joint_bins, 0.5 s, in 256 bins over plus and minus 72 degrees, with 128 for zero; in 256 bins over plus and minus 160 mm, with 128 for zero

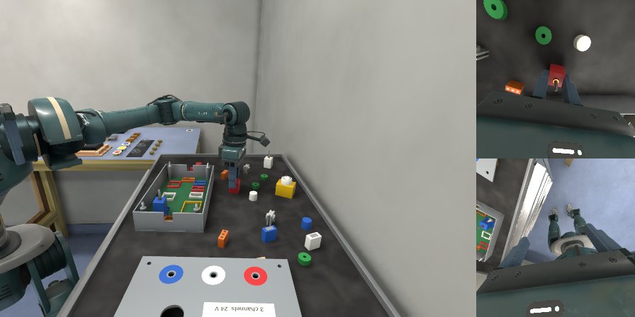R joints 127 7 -81 97 -52 97 -85, 284 52 1300, 0 0 -100, 0 -100 0, 110. L joints 58 96 -51 93 -87 97 -152, 341 568 1116, 0 1 -100, 50 -87 -1, 26. Torso joints 494. Base. Camera 799 80 1457, -63 69 -37, 73 68 3

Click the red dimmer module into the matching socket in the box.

128 128 128 128 128 128 128 255 138 133 136 134 132 139 132 33 128 128 128 128
